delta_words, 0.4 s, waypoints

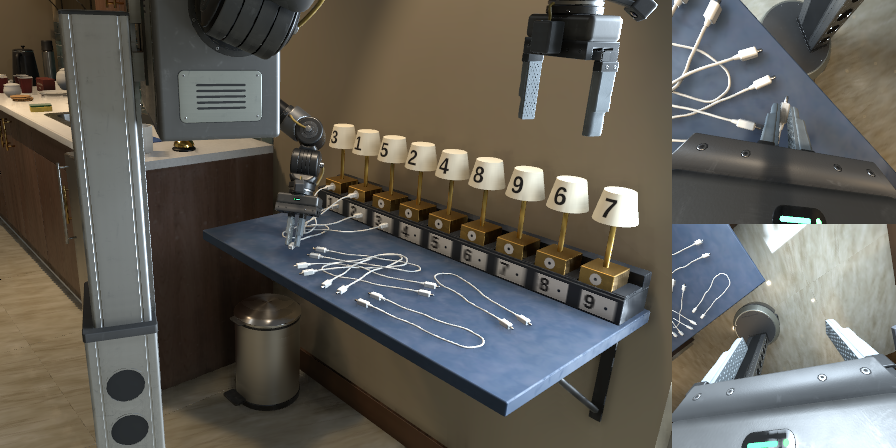R 281 112 752, 0 100 0, 35 0 -94, 110. L -92 554 1441, -13 89 -43, -96 0 27, 12. Base. Camera 604, 1 33 94, 100 -3 0

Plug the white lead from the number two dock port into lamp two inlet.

R right 0 L right 48 up 9 away 23 ccw 27 close 12 B500500500
